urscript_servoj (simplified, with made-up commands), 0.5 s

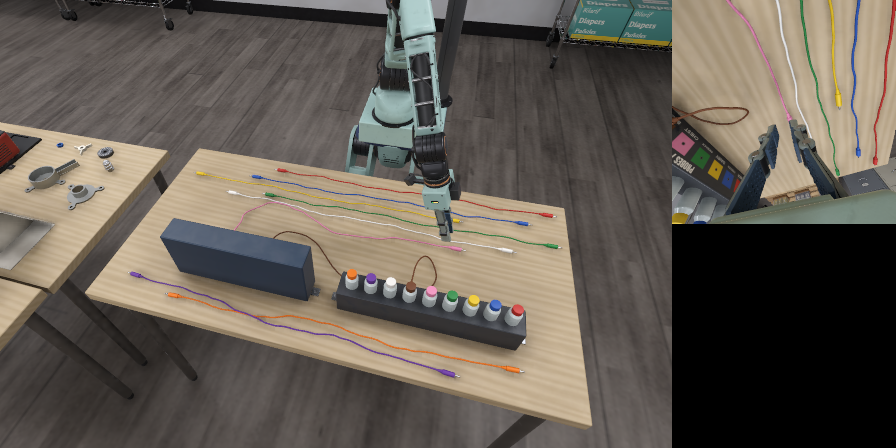R joints -5 27 17 123 20 24 -82, 416 221 84, 4 30 -95, -99 11 0, 22. Torso joints 330. Base. Camera 1171 133 936, -63 -19 -75, -26 96 -3
servoj([-0.0946, 0.4723, 0.2914, 2.1425, 0.3556, 0.4267, -1.4272])
rq_move(215)
set_torso([0.330])
set_base([0.000, 0.000, 0.0000])

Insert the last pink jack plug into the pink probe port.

servoj([-0.1447, 0.4964, 0.3175, 2.1086, 0.3288, 0.4386, -1.4245])
